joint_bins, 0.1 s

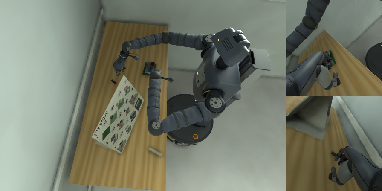R joints 68 23 -63 64 82 -64 -30, 664 -83 54, -1 0 -100, 49 87 0, 11, tips 17 29 106, 18 65 108, 6 43 74, -10 40 66, -21 39 60. L joints 82 30 -87 116 90 -56 -12, 382 -36 107, 1 0 -100, 9 100 0, 13, tips 18 -26 106, 18 -66 107, 7 -43 74, -10 -41 66, -22 -39 60. Torso joints 553. Base. Camera 429 631 1186, 3 -43 -90, -99 -14 4

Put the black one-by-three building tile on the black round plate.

130 115 127 110 128 131 122 29 128 128 128 128 128 128 128 128 128 128 128 128 128 128 128 128 136 126 133 129 130 125 36 128 128 128 128 128 128 128 128 128 128 128 128 128 128 128 129 128 128 128
